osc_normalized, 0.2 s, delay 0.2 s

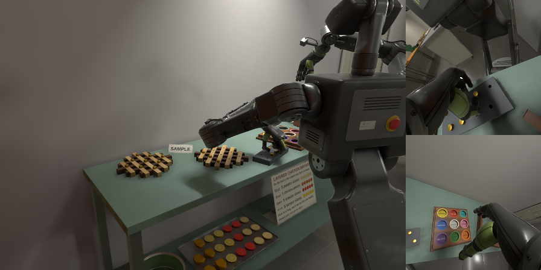R 463 -104 328, 1 0 -100, 100 0 1, 96, tips 15 -12 123, 21 106 124, 4 106 125, -13 107 122, -28 104 102. L 329 101 33, 1 1 -100, 78 63 1, 14, tips 17 -27 106, 17 -68 107, 6 -44 74, -10 -40 66, -21 -39 59. Base. Camera -663 638 484, 92 -21 -32, -22 -98 0

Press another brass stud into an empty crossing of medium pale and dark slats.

[0.000, 0.000, 0.000, 0.000, 0.000, 0.000, -1.00, 0.000, 0.000, 0.000, 0.000, 0.000, 0.000, 0.000, 0.000, 0.000, 0.000, 0.000, 0.000, 0.000, 0.000, 0.000, 0.000, 0.001, -0.016, -0.001, 0.004, -0.001, 0.72, 0.000, 0.000, 0.000, 0.000, 0.000, 0.000, 0.000, 0.000, 0.000, 0.000, 0.000, 0.000, 0.000, 0.000, 0.000, 0.000, 0.000, 0.000]
